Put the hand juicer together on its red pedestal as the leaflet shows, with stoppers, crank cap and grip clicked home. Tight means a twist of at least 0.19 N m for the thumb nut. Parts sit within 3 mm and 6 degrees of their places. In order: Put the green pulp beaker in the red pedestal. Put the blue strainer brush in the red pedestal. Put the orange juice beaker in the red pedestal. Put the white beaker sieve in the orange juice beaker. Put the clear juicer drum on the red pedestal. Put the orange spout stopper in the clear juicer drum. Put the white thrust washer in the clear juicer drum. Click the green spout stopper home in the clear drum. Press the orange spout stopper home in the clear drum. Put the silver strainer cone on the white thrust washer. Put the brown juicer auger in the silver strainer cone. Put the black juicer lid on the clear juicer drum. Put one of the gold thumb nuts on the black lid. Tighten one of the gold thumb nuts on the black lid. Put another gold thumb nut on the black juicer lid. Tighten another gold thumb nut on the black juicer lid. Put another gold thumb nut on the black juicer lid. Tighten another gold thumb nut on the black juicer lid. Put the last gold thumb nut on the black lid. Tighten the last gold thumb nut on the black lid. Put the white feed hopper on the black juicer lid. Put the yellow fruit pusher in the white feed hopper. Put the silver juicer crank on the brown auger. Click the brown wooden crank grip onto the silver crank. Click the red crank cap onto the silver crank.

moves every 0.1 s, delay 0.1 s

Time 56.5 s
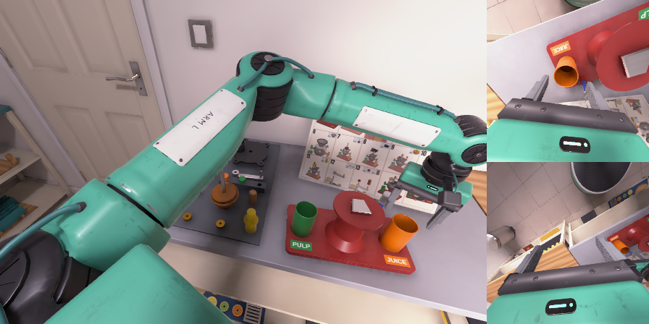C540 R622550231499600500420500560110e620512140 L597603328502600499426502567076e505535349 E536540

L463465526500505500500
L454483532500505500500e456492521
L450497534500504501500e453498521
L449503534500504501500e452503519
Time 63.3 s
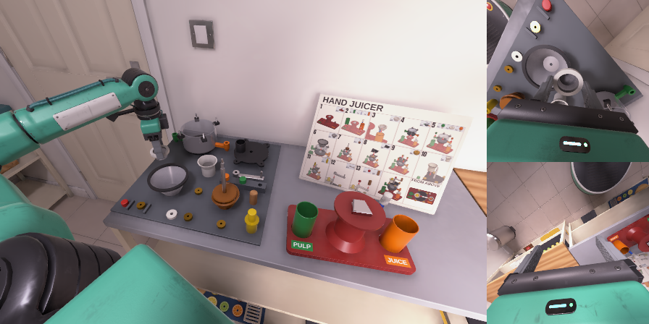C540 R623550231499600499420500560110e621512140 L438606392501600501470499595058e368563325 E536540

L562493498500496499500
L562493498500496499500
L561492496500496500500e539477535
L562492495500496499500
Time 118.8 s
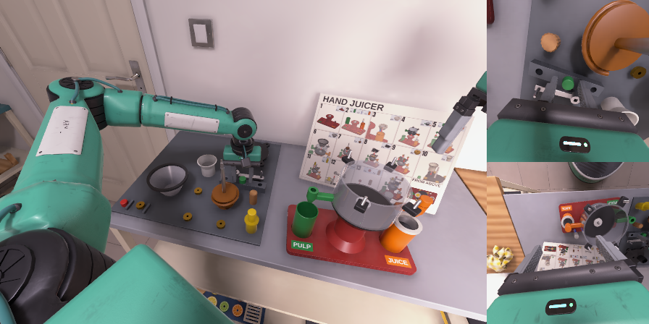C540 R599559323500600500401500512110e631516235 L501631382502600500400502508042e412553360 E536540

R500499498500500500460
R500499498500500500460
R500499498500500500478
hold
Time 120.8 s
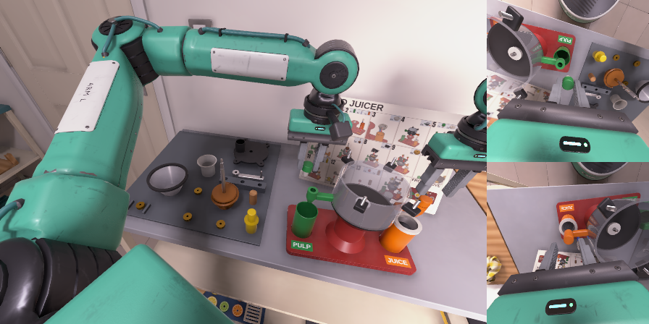C540 R599588326501600499401501511042e634528239 L540580339501600500402501519022e448525363 E536540

L508512490
L502514497
L499511499
L499507499
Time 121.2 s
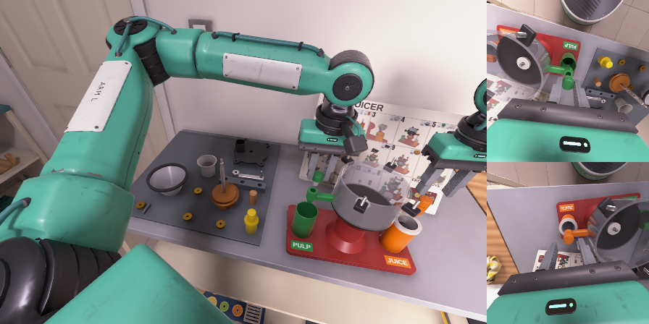C540 R599588326501600499401501511042e634528239 L542585337502600500402502519022e452527363 E536540

L500503499
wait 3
L499499499
hold
R499499499
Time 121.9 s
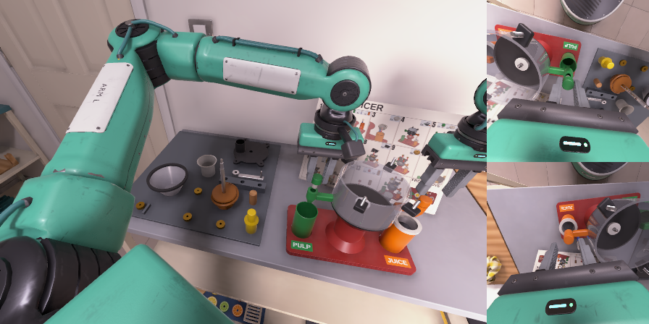C540 R599588326501600499401501511042e634528239 L542587337502600500402502519022e452528363 E536540

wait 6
R499503500 L499502499
R498506501 L499506499
R499508500 L500508500
R499510499 L500507500
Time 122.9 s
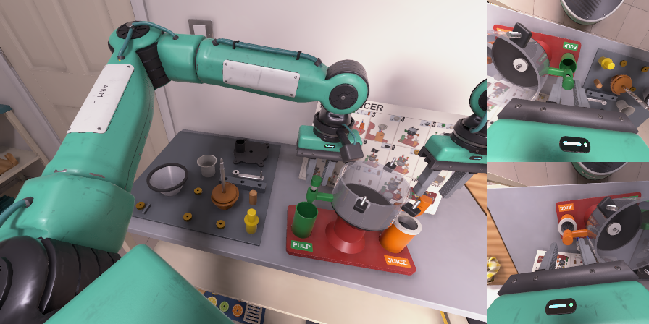C540 R599590326501600499401501511042e634528240 L542589337502600500402502519022e452529364 E536540

R499511499 L499508499500501500500
R500510499 L499508498
R500508499 L500507499
R500506499 L500505499
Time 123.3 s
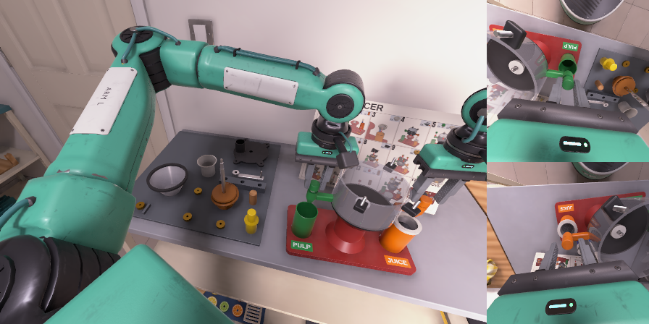C540 R599595326501600499401501511042e634531240 L542593337502600500402502520022e452531364 E536540

hold
R499500499 L499500499
hold
hold
R500499499500500500472 L500499499
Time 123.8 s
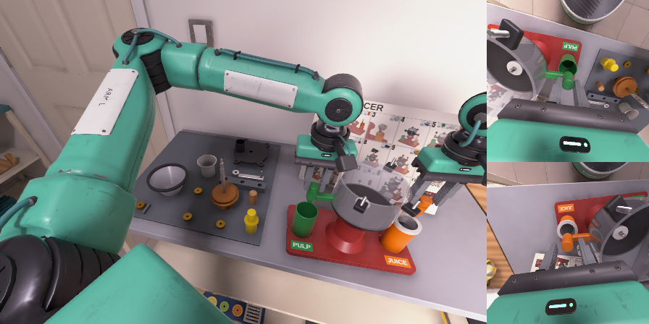C540 R599596326501600499401501511042e634532241 L542594337502600500402502520022e452532364 E536540

hold
hold
hold
hold
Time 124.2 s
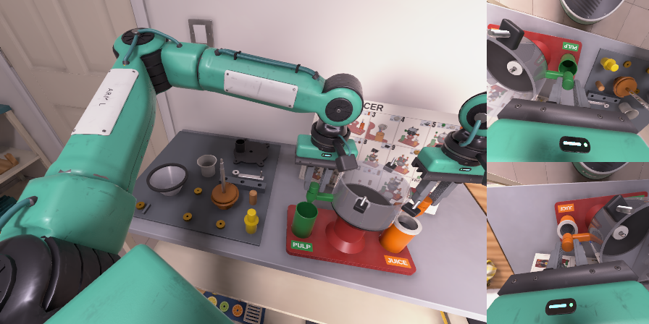C540 R599596326501600499401501511022e634532241 L542594337502600500402502520022e452532364 E536540

R499503499 L500502499
R500506499 L500506499
R500509498 L499508499e503502500
R500512499 L499511499
R500513499 L499512499499500501500
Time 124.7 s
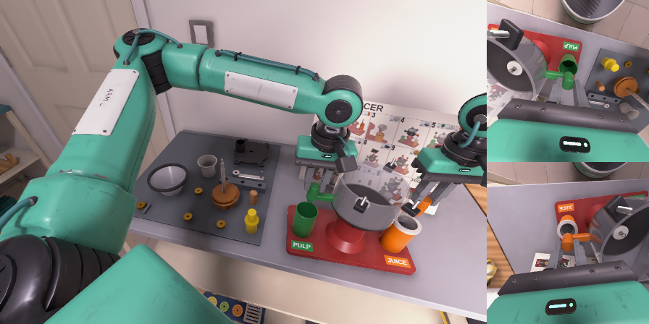C540 R599596327501600500401501511022e635532241 L542594338502600500402502520022e453531365 E536540

R499514499 L500513499
hold
R499512499 L500511499
R499507499 L500506499
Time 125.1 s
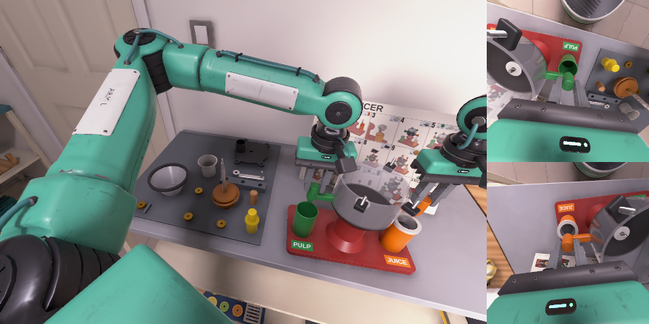C540 R600597327501600500401501511023e635533242 L543595338502600500402502520023e453532366 E536540

R499502499 L500502499
R499499499 L500498499
R499495499 L500495499
R499494498 L499493499
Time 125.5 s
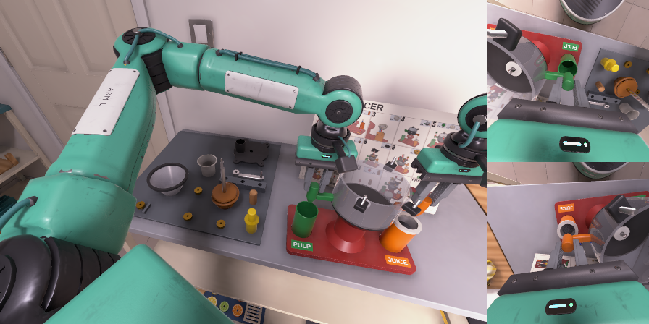C540 R599597327501600499401501511022e635532241 L542594337501600500402502520022e452531365 E536540

R499493498 L499493498
hold
hold
hold
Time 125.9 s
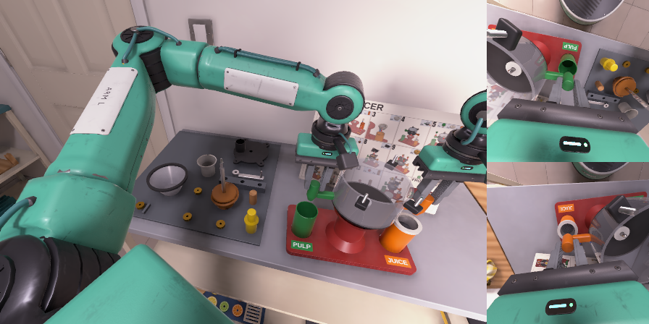C540 R599595326501600499401501511022e634532240 L542593337501600499402502520022e452531364 E536540

hold
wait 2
R499502499 L499502499
R499505499e499501503 L500506499
R499504499 L500504499
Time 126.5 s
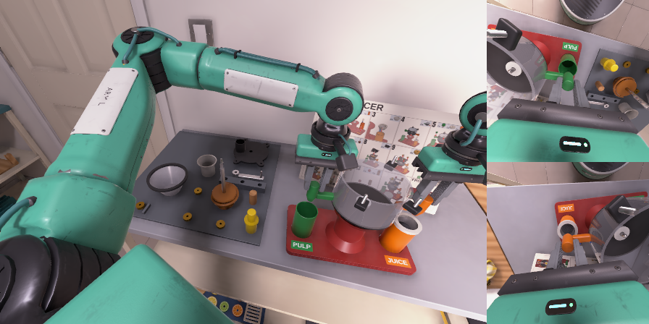C540 R599596326501600499401501511022e635532240 L542594337501600499402502520022e452531364 E536540

hold
hold
R499500499500500500520 L499500499500500500515
hold
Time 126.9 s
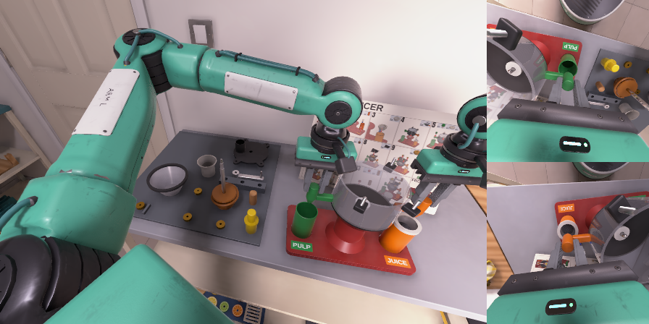C540 R599597326501600499401501511022e634532241 L542595337502600499402502520026e452532365 E536540

hold
L500499499
hold
hold
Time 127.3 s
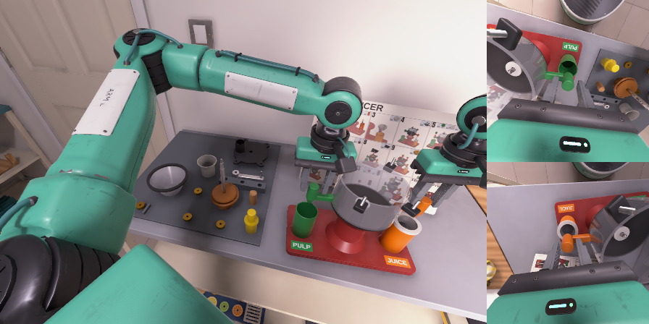C540 R599597326501600499401501511042e634532241 L542595337501600499402502520037e452532365 E536540

hold
hold
R500493499 L499493499
R500483499 L498483499
R505475492 L487478504
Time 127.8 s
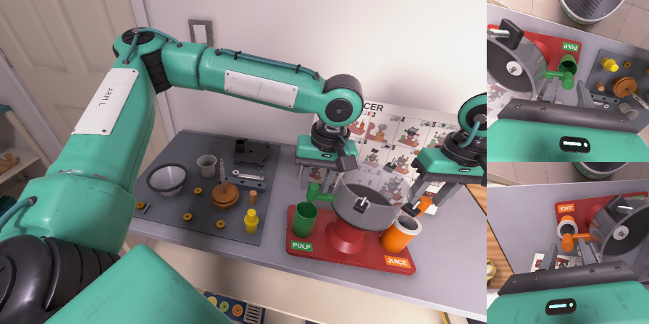C540 R599594326501600499401501511042e634531240 L542592337501600499402501520037e452530364 E536540

R515471481 L468481511e466497497
R525471470 L453488516e449503496
R531472463 L445492520500501500500e442509493
R535475460e514494457 L442496521e440514490
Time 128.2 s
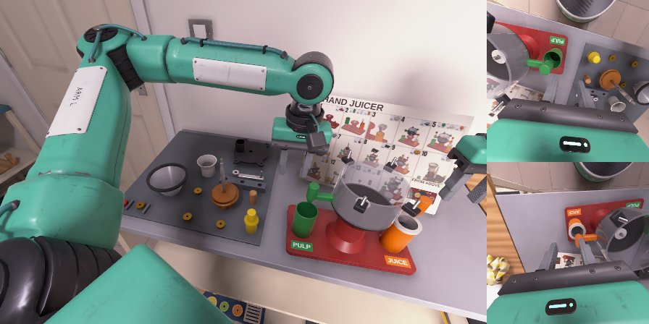C540 R607583317501600499401501511042e637527231 L527586343502600499402502520037e438530363 E536540

R536476459e512496457 L442497522500501501500e441517487
R536476459e511499457 L442497522e443519483
R536476459e509501458 L441497522e445520479
R536476458e506501460 L441497522500501501500
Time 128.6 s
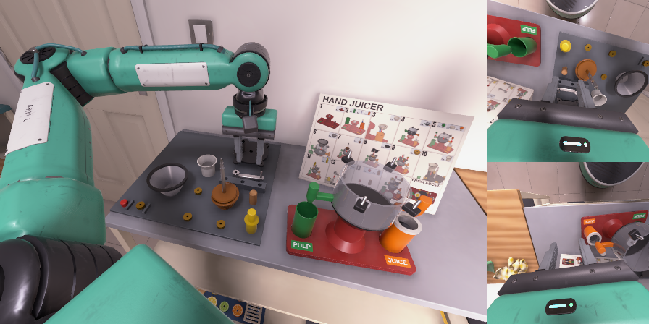C540 R623573299500600500401501512042e643525211 L501585354502600500402502521037e410537357 E536540

R535476459e504502461 L442497521
R535477460e503504465 L442497521
R535477460e502504467 L441497522501501501500
R531479464e500503472 L441499522
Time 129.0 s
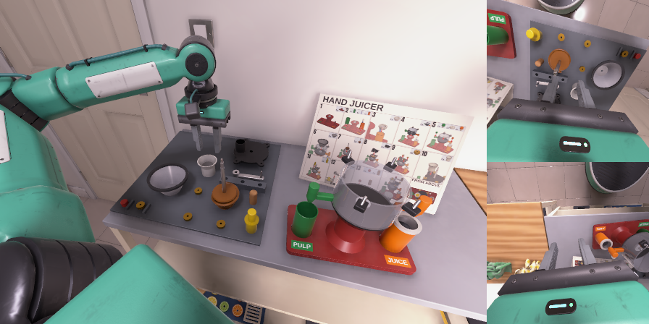C540 R638562282500600499401500512042e645527193 L476584364502600500403502522037e388547346 E536540

R525484471 L442503522
R518488480 L445514522500501501500
R512492487e502508495 L449527520
R508495491e504512500 L460538516
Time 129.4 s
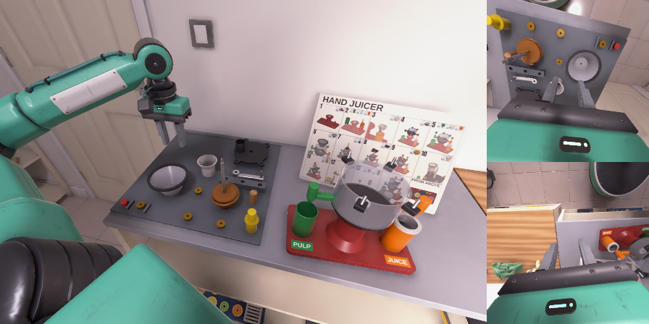C540 R648556271500600499401500512042e645528182 L451588375502600500403502524037e373559332 E536540

R506496493e504512502 L472548511
R504497495e503509503 L484548506501501500500
R501499497 L492539502
L497528500
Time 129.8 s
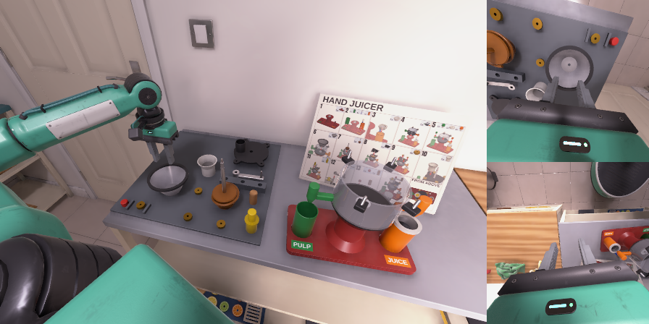C540 R650554268500600499401500512042e647533182 L440610379502600501403502525037e366565322 E536540

L499519499
L500511499
L500506499
L500502499
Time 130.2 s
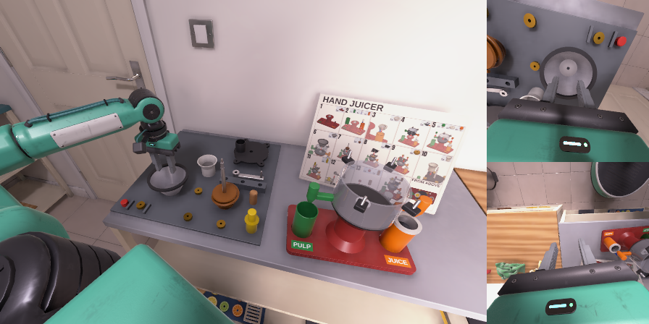C540 R650554268500600499401501512042e647533182 L440616379502600501403501525037e366565321 E536540

L500500499
hold
hold
L500506500500500500539
L500512500
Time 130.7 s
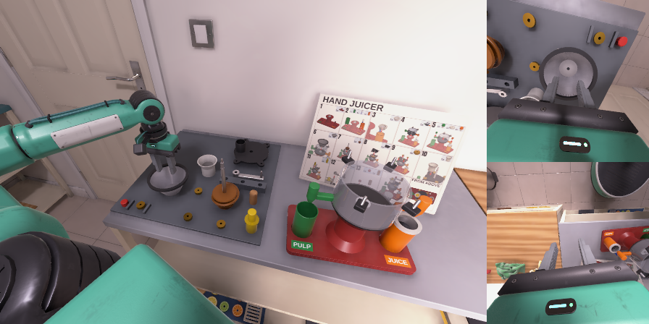C540 R650554268500600499401501512042e647533182 L440617380502600501403502525039e366565321 E536540

L499512499
L499509499
L500506499
L500503499
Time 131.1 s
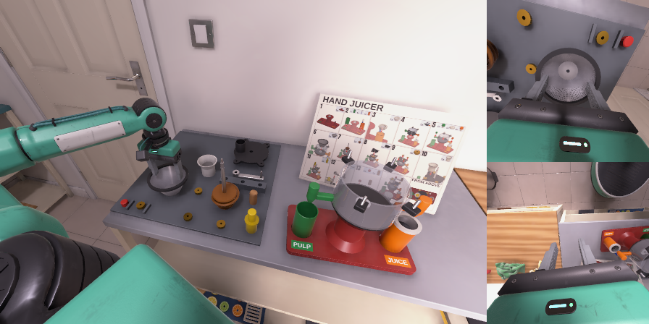C540 R650554268500600499401501512042e647533182 L440622380502600501403501525076e366565321 E536540

L500501499
hold
hold
L499500499500500501525
hold
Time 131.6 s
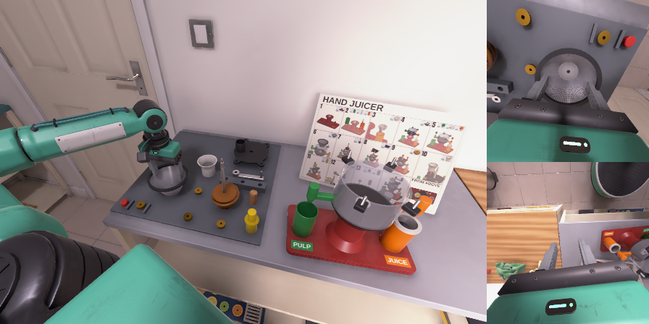C540 R650554268500600499401501512042e647533182 L440623380502600501403501525076e366565321 E536540

L500500499
hold
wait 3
L500498499
L500488499
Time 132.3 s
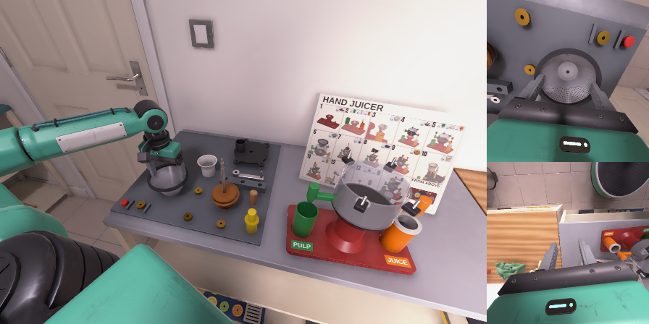C540 R650554268500600499401501512042e647533182 L440623380501600501403501525093e366565322 E536540

L500474499
L500459499500501500500e502504502
L499448499
L500441499500501500500
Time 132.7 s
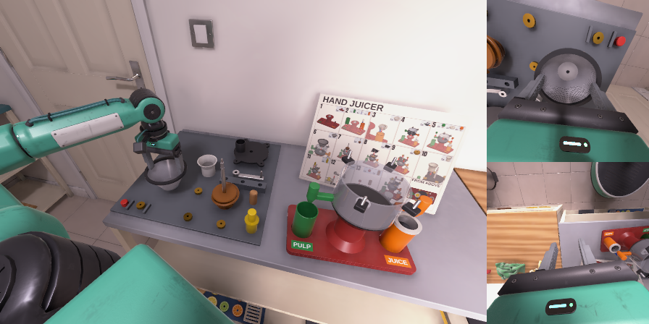C540 R650554268500600499401501512042e647533182 L440613379501600501403501525093e366566322 E536540

L502437498500501500500
L509437496500501500500
L518440493500501500500
L532450488500501500500
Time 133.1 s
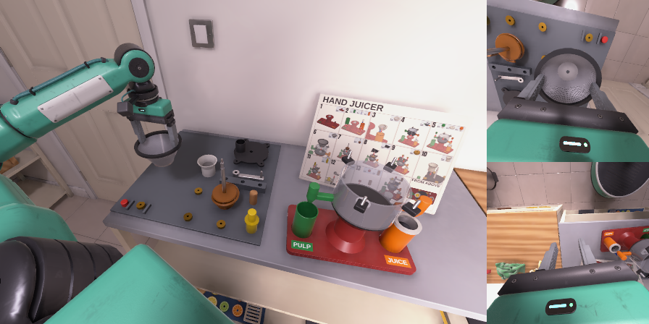C540 R650554268500600499401501512042e647533182 L443583378501600501404501527093e371560329 E536540

L544461484500501500500
L553475481500501500500
L557485480500501500500e532470529
L558491479500502500500e534469527
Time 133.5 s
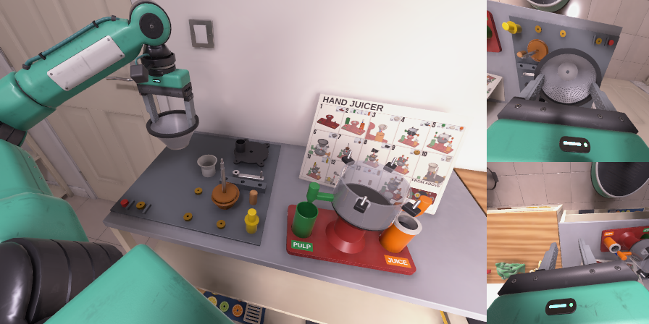C540 R650555268500600499401501512042e647533182 L463569371501600500404501528093e383549342 E536540

L559493478
L559494478
L560494479500501499500
L559494479e550473521
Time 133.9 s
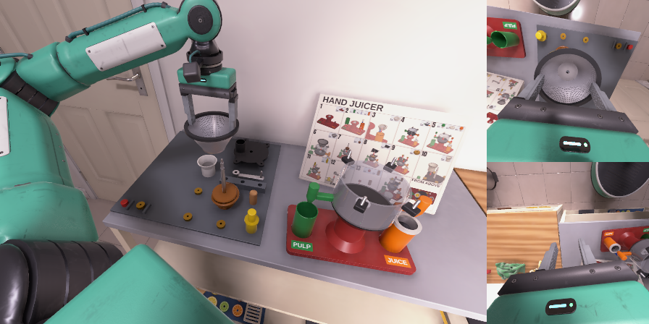C540 R650555268500600499401501512042e647533182 L489566361501600500405501530093e402537353 E536540

L560494479500502499500e554472518
L559494479e556475515
L559494479e558479513
L559494480500501499500e560481509
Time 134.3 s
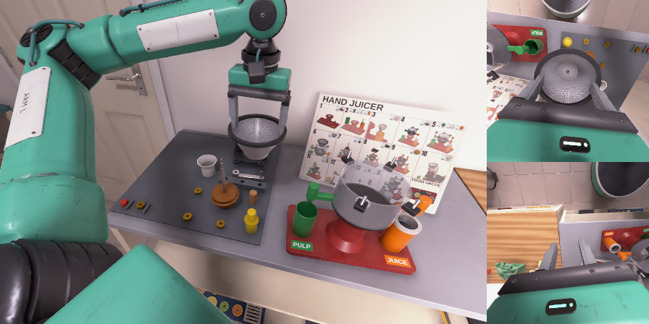C540 R650554268500600499401501512042e646533181 L515564352501600500405501532093e426525359 E536540

L559494480e561482505
L559494479500501499500e562485501
L559494479500502499500e562487497
L559494479e563489493
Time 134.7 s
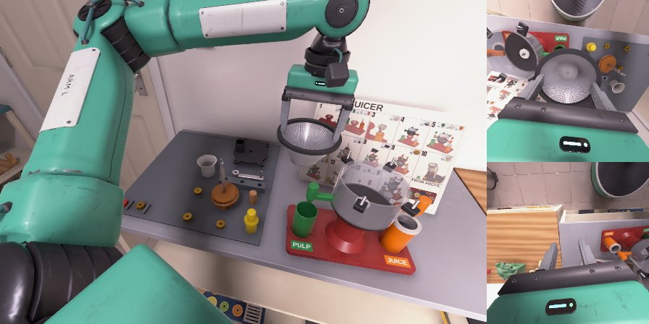C540 R650554268500600499401501512042e646533181 L541561342501600499406501533093e453518359 E536540

L558496480500501499500e561493491
L554506482500501499500e556498490
L546518485500501499500
L528527491
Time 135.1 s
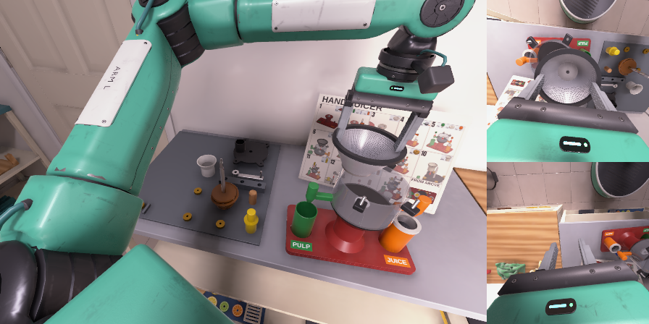C540 R650555268500600499401500512042e646533182 L563561334501600499406501535093e472515356 E536540

L510529497
L500523501
L498515501
L499508500
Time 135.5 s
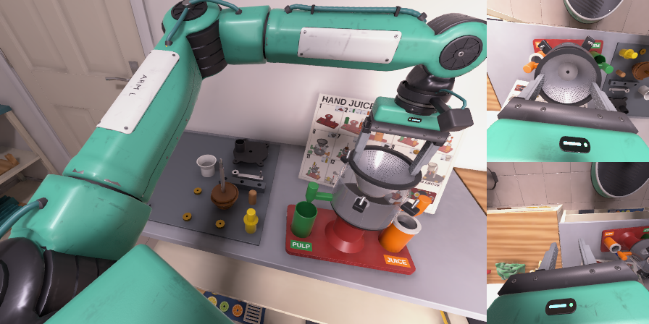C540 R650554268500600499401500512042e646533181 L571573331501600499406501535093e480521356 E536540

L499505500
hold
hold
hold
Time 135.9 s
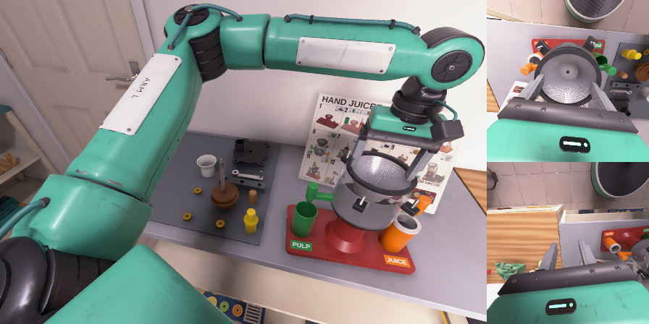C540 R650555268500600499401500512042e646533181 L571576331501600499406501535093e480522357 E536540

hold
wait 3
L497499500
hold
hold
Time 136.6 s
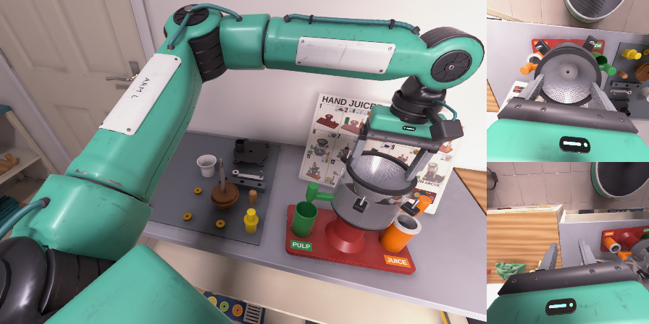C540 R650555268500600499401500512042e646533181 L571576331501600499406501535093e479522357 E536540

hold
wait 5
L499507499500501500500
L499515500e503507502
L499514500e503505501
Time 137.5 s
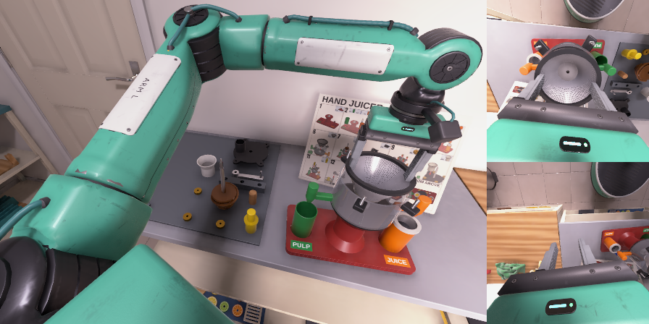C540 R650554268500600499401500512042e646533182 L571577332501600499407501536093e480523357 E536540

L499509500e502504501
L498507500
L498506500
L499505500
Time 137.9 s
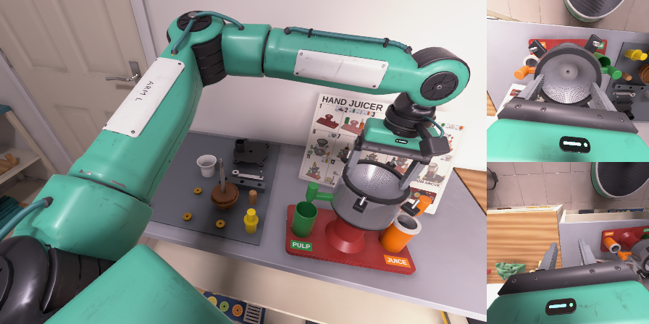C540 R650555268500600499401500512042e646533181 L571583332501600499407501536093e480525358 E536540

L499503499
L499501499
hold
L498499500
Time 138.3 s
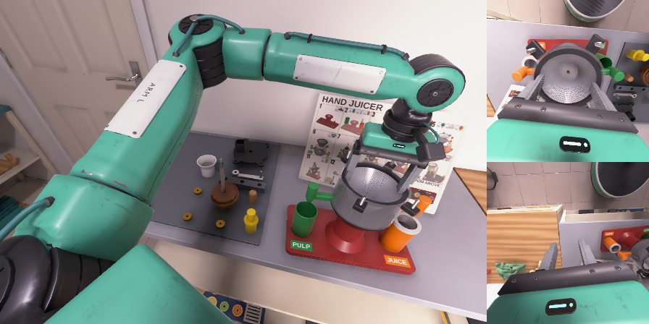C540 R650555268500600499401500512042e646533181 L571585332501600499407501536093e480526358 E536540

hold
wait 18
L499499499500500500490
L499499499500500500490
L498499500500500500460
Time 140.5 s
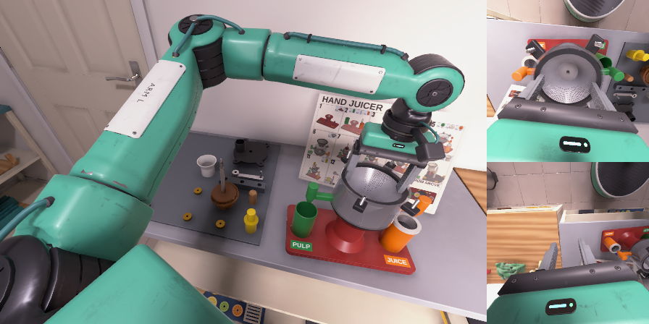C540 R650555268500600499401500512042e646533181 L571585332501600499407501536083e480526358 E536540

L498499500500500500460
L499499500500500500460
L499499500500500500474
hold
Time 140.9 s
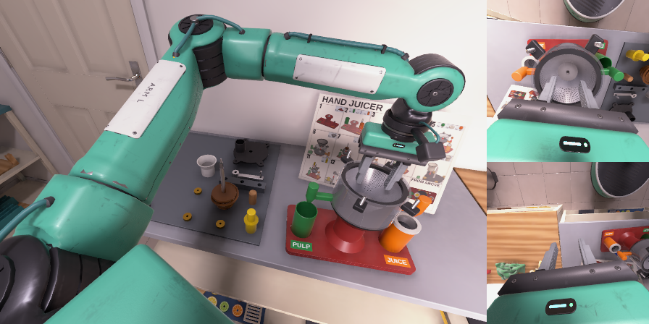C540 R650555268500600499401500512042e646533181 L571585332501600499407501536030e480526358 E536540

hold
L498498499
L497490500
L493481502
L478483507500498500500
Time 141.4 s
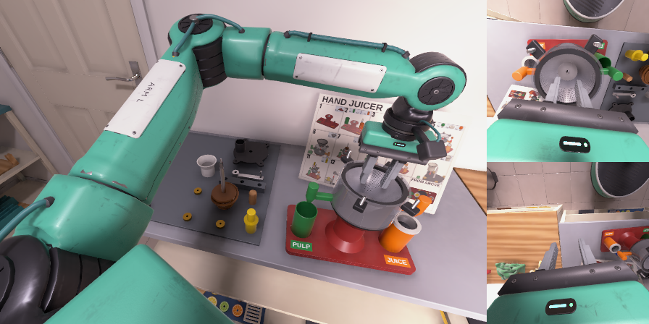C540 R650555268500600499401500512042e646533181 L570583332501600499407501536030e480525358 E536540

L461489512500497500500e462496508
L450494516500497499500e452498509
L445498518500496500500e447503508
L444500518500496501500e446507506
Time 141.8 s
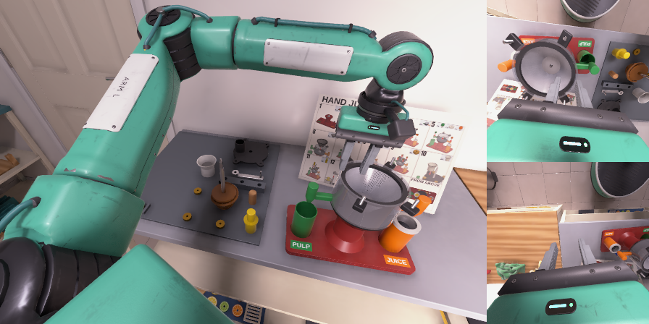C540 R650555268500600499401500512042e646533181 L556578337502600499405502533030e464523361 E536540

L445500518500497501500e445508503
L444499518500497500500e444510500
L444499518500496500500e444513497
L445500518500496501500e446515494
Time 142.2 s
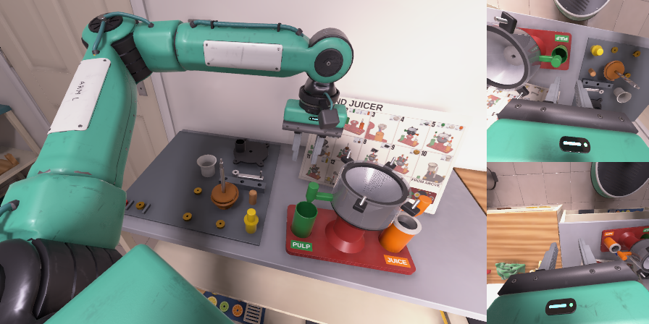C540 R650555268500600499401500512042e646533181 L529578347502600500404502527030e432528362 E536540

L444500518500497501500e447516490
L445500517500497501500e447517487
L445500517500496501500e450518484
L447500517500496500500e454520482
